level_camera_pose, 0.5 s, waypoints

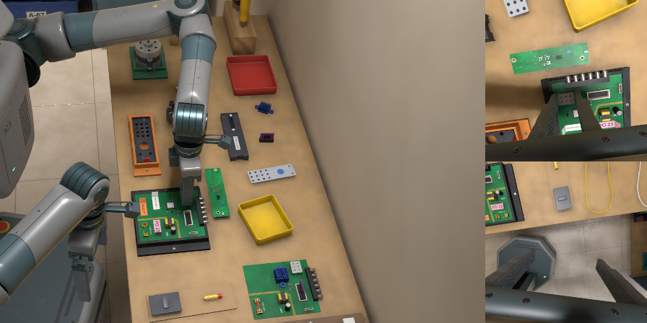R -188 1257 832, 0 100 0, -11 0 -99, 128. L -9 1386 1149, 0 100 0, 18 0 -98, 35. Camera 2207, 7 73 67, 100 -10 0
R453814458500600500489500401128 L498846537500600500518500402035

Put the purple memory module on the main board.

L499840539500600500518500402041
